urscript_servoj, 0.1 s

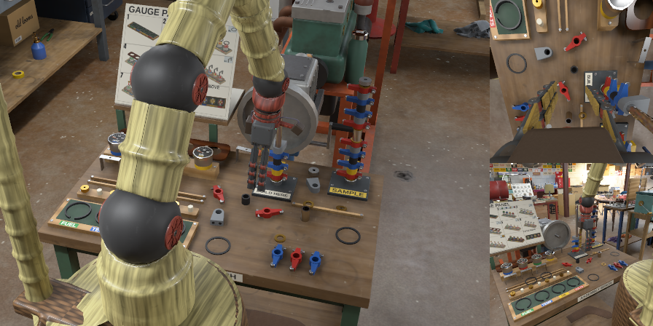R joints 1 30 17 101 6 32 -105, 592 10 890, -1 6 -100, 99 15 0, 63. Torso joints 251. Camera -550 -412 1806, 75 31 -59, 39 -92 2
servoj([0.0136, 0.5268, 0.2883, 1.7703, 0.1118, 0.5595, -1.8291])
rq_move(133)
set_torso([0.251])

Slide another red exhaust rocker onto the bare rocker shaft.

servoj([0.0242, 0.5264, 0.3228, 1.7932, 0.0157, 0.4975, -2.0962])
